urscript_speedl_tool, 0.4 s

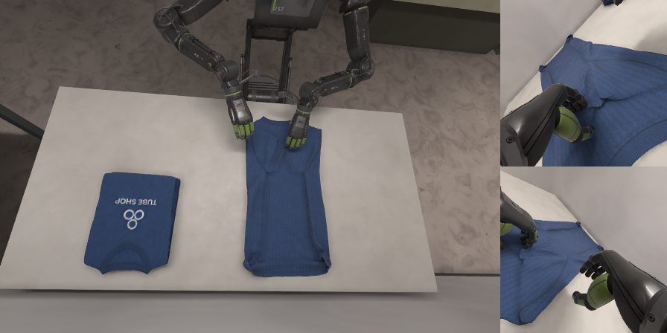R 62 817 416, 11 97 -23, 40 -25 -88, 40, tips 15 20 124, 21 74 125, 4 74 125, -13 75 122, -28 77 110. L 263 920 431, -1 100 -6, 21 6 97, 40, tips 15 -19 124, 21 -75 125, 4 -74 125, -13 -75 122, -28 -77 109. Base. Camera 1740, 9 95 31, 100 -10 0

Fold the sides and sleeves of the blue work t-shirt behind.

speedl(in_tool([0.000, 0.000, 0.000, 0.00, 0.00, 0.00]), a=5) # right
rq_move(149) # right
set_thumb([0.000, 0.000, 0.000]) # right
set_index([0.000, 0.000, 0.000]) # right
set_middle([0.000, 0.000, 0.000]) # right
set_ring([0.000, 0.000, 0.000]) # right
set_little([0.000, 0.000, 0.000]) # right
speedl(in_tool([-0.002, -0.001, 0.004, 0.00, 0.00, 0.00]), a=5) # left
rq_move(148) # left
set_thumb([0.000, 0.000, 0.000]) # left
set_index([0.000, 0.002, 0.002]) # left
set_middle([0.000, 0.000, 0.000]) # left
set_ring([0.000, 0.000, 0.000]) # left
set_little([0.000, 0.000, 0.000]) # left
set_base([0.000, 0.000, 0.000])
